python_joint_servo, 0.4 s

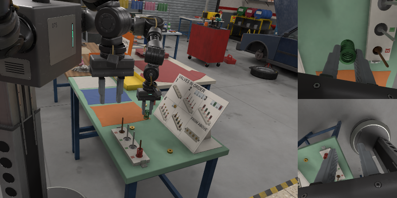R joints 140 41 -126 128 -68 28 -129, 419 -291 412, 0 0 -100, -87 -50 0, 36. L joints 92 21 -113 106 -68 -5 106, 475 160 154, 1 0 -100, -92 -39 -1, 24. Torso joints 847. Base. Camera 593 -883 697, -10 91 -41, 98 16 11
right.servo_j([2.435, 0.707, -2.192, 2.229, -1.180, 0.490, -2.250])
right.gripper.move(0.036)
left.servo_j([1.600, 0.373, -1.978, 1.855, -1.182, -0.088, 1.857])
left.gripper.move(0.024)
torso.move(0.847)
base.move(0.000, 0.000, 0.000)

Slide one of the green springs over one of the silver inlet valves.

right.servo_j([2.438, 0.708, -2.191, 2.229, -1.181, 0.492, -2.251])
left.servo_j([1.594, 0.174, -1.957, 1.830, -1.194, -0.072, 1.874])
left.gripper.move(0.000)
torso.move(0.846)
base.move(0.000, 0.000, 0.001)
